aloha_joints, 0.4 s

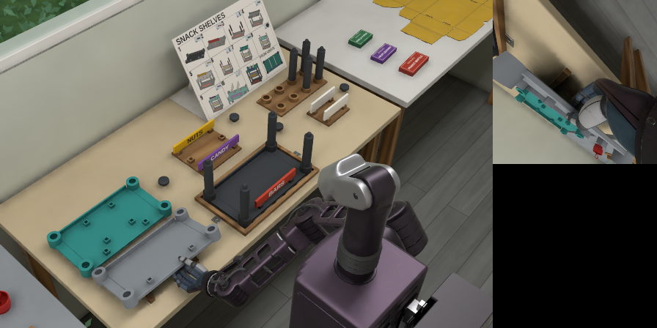R joints 47 18 -104 75 -24 -60 -67, 556 -32 68, 98 7 17, 17 1 -99, 8, tips 13 32 103, 18 52 104, 3 54 105, -11 52 102, -23 56 92. Torso joints 792. Base. Camera -229 547 1405, 49 -51 -71, -72 -70 1
[0.818, 0.310, -1.813, 1.312, -0.413, -1.052, -1.164, 0.10, 0.013, 0.032, 0.103, 0.018, 0.052, 0.104, 0.003, 0.054, 0.105, -0.011, 0.052, 0.102, -0.023, 0.056, 0.092, 0.792, 0.000, 0.000, 0.000]

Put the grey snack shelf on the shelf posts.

[0.751, 0.305, -1.834, 1.303, -0.736, -1.214, -1.012, 0.00, 0.015, 0.052, 0.093, 0.017, 0.040, 0.100, 0.003, 0.047, 0.102, -0.011, 0.051, 0.101, -0.023, 0.055, 0.092, 0.792, 0.000, 0.000, 0.000]
